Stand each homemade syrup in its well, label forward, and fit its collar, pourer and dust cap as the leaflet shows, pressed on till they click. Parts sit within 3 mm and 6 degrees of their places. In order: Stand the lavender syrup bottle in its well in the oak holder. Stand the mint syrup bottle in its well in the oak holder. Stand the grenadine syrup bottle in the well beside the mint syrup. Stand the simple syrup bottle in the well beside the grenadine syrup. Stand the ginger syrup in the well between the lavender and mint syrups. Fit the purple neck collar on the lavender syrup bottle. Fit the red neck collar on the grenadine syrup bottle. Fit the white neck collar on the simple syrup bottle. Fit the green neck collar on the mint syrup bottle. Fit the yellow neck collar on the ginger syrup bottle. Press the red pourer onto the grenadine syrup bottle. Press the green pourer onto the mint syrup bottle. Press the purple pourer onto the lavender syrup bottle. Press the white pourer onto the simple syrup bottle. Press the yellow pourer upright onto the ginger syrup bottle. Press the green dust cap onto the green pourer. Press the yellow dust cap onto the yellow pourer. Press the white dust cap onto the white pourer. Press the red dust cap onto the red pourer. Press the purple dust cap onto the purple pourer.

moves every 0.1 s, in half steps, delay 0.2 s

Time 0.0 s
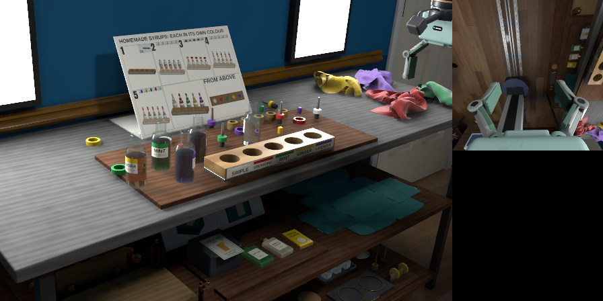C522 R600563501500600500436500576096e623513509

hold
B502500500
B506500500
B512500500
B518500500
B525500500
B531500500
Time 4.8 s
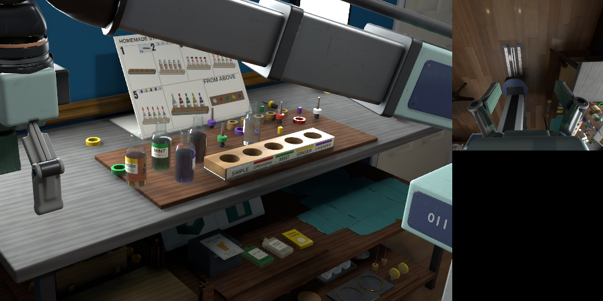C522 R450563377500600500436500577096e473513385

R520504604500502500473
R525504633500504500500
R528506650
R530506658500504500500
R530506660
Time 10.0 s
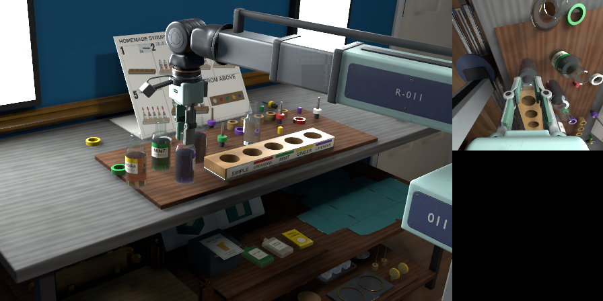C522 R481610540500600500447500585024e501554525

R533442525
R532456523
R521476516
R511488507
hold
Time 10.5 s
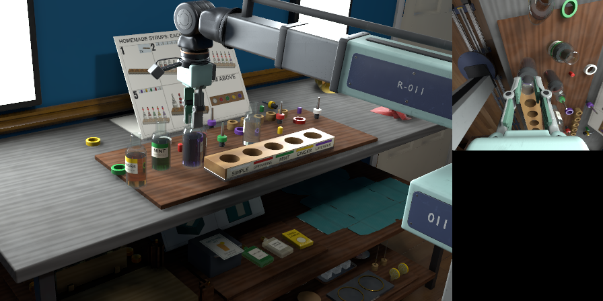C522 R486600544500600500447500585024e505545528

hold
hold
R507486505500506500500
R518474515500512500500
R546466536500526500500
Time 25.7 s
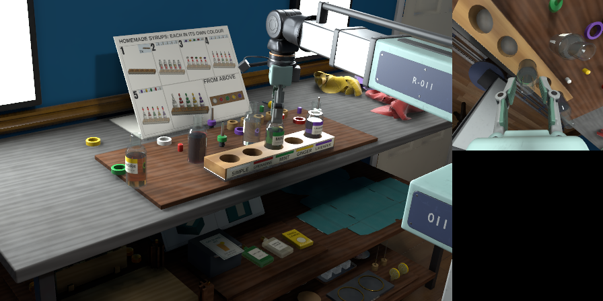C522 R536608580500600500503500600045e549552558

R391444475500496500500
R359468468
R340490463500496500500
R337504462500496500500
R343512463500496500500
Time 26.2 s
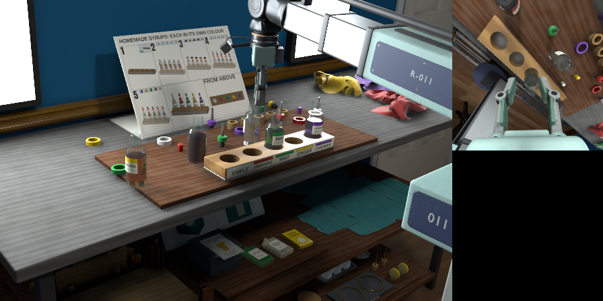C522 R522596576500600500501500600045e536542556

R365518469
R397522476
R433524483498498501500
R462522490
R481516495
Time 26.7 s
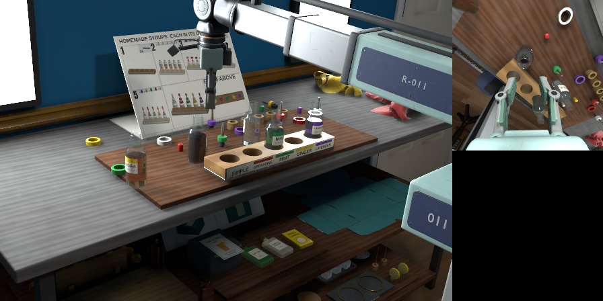C522 R492598569501600500499500600045e509543551

hold
hold
hold
hold
R500516500
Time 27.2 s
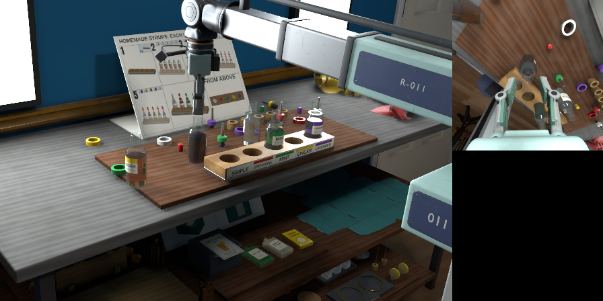C522 R487601568500600500498500600045e505546551

R500530500
R500542500
R500544500
R500536500
R500528500
R500518500
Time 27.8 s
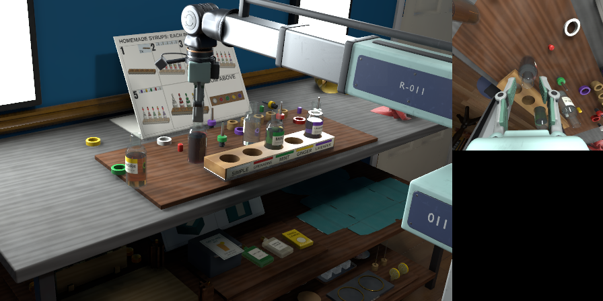C522 R487607568500600500498500600045e505551551

hold
hold
R500500500500500500460
R500500500500500500460
R500500500500500500460
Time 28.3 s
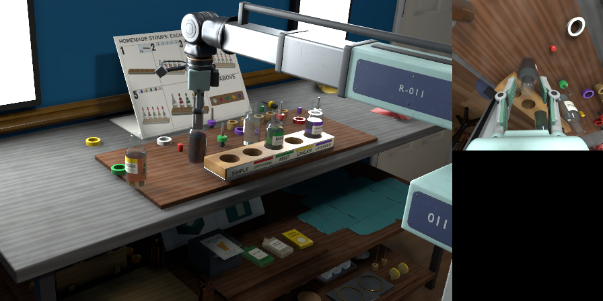C522 R487611568500600500498500600045e505554551

R500500500500500500473
R500498500
R500488500
R500474500
R500454500
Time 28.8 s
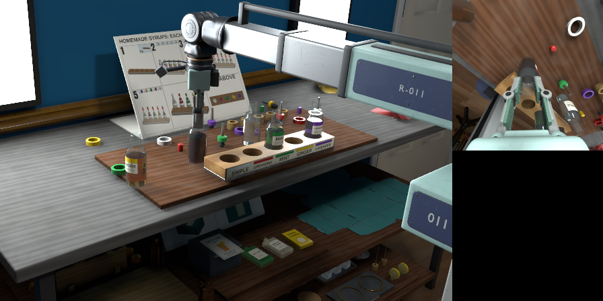C522 R487611568500600500498500600024e505554551

R500440500
R500442500
R500456500
R502474499
R500488500
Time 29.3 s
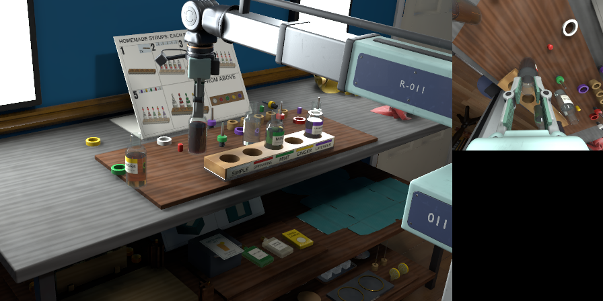C522 R487602568500600500498500600024e505547551

hold
hold
hold
R502492499500510500500
R504486500500522500500
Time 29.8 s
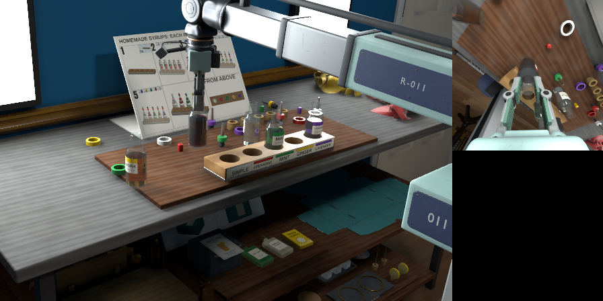C522 R487599568500600500498500600024e505544551

R514478501500542500500
R526472501500562500500
R542474501500580500500
R551478501500592500500
R558486501500598500500
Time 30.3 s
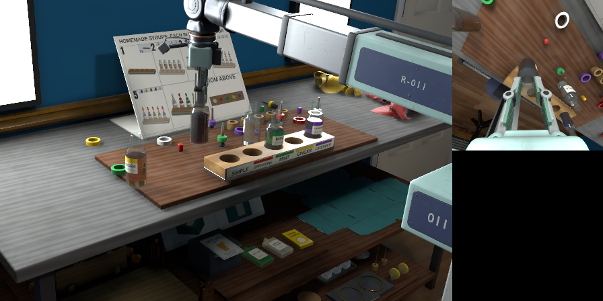C522 R489596568500600500517500598024e506542551

R561490502500600500500
R563494501500600500500
R564496503500600500500
R564498503500600500500
R564500503500600500500
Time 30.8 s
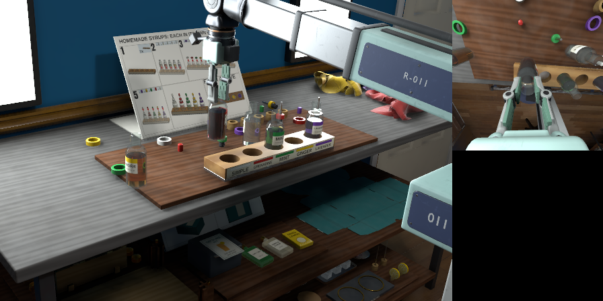C522 R500594568500600500575501566024e517539550

R563502501499600498500
R561504502499600498500
R558508501499598498500
R557510502502594499500
R547514501502580499500
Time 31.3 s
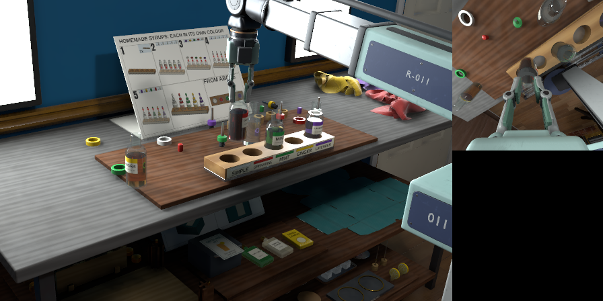C522 R513594569500600500600500502024e529540550

R535514501500564500500
R521514500500544500500
R512512500500530500500
hold
R502502499500508500500
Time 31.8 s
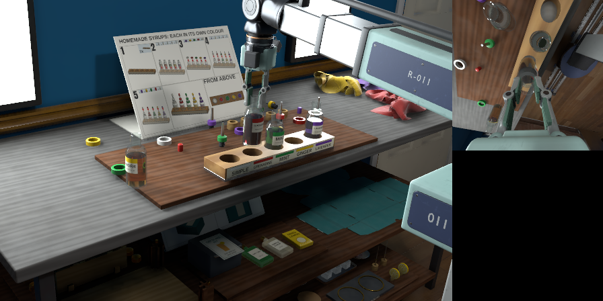C522 R522597569500600500587500451024e536542549

R500500500
hold
hold
R498506497
R498514492
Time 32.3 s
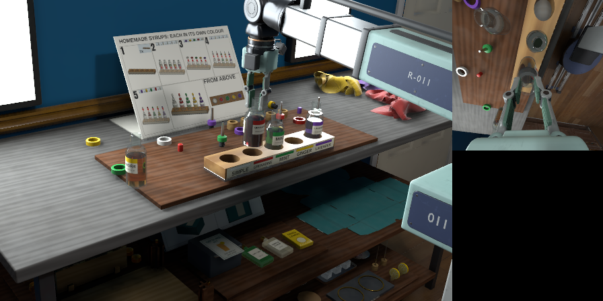C522 R522598569500600500583500444024e537543549

R498520492
R499524494
R499528498
R500532500
R500532500
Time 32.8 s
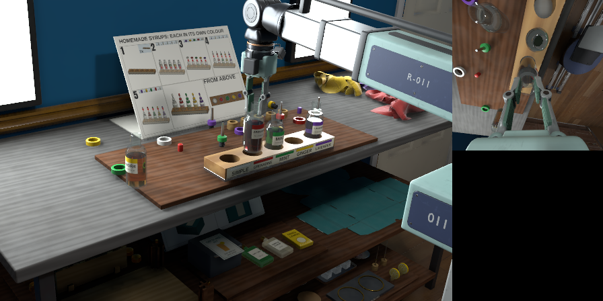C522 R522601568500600500583500445024e537547548

R500528500
R500524500
R500518500
R500512500
R500508500
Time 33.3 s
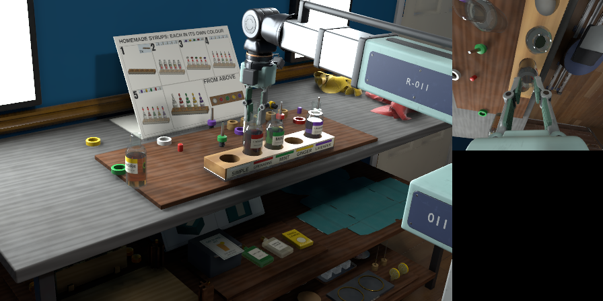C522 R522607568500600500583500445024e537551548

hold
hold
R500504500500500500520
hold
hold
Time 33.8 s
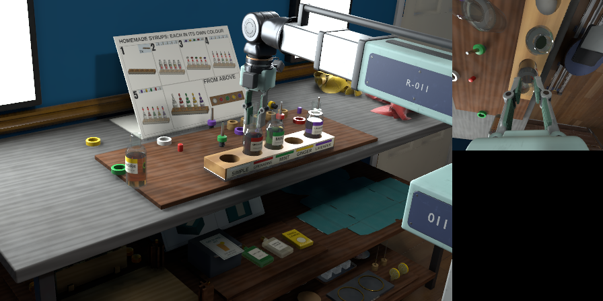C522 R522609568500600500583500445024e537552548

hold
hold
hold
R500496500
R500486500500502500500
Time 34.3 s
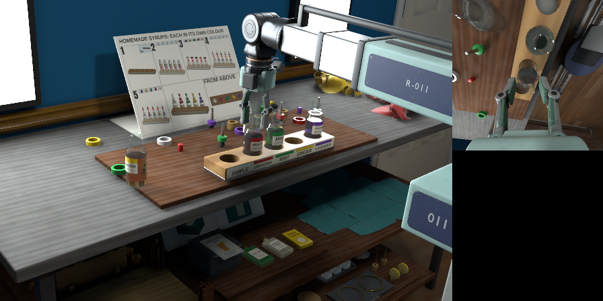C522 R522609568500600500583500445044e537553548

R501470502500506500500
R501452509500524500500
R501442525500544500500
R501448555500566500500
R502466584500580500500
